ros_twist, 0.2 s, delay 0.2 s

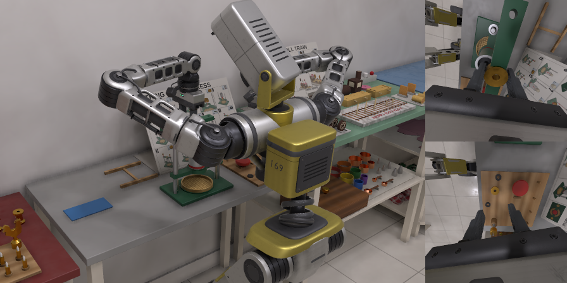R 262 -186 193, 0 0 -100, 97 26 0, 46. L 344 82 242, 0 1 -100, 100 4 0, 40. Base. Camera -841 935 854, 71 -57 -42, -62 -79 3

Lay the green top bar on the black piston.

right_twist: {linear: {x: 0.000, y: 0.000, z: 0.000}, angular: {x: 0.00, y: 0.00, z: 0.00}}
right_gripper: {position: 0.046}
left_twist: {linear: {x: 0.000, y: 0.000, z: 0.000}, angular: {x: 0.00, y: 0.00, z: 0.00}}
left_gripper: {position: 0.030}
cmd_vel: {linear: {x: 0.000, y: 0.000}, angular: {z: 0.00}}
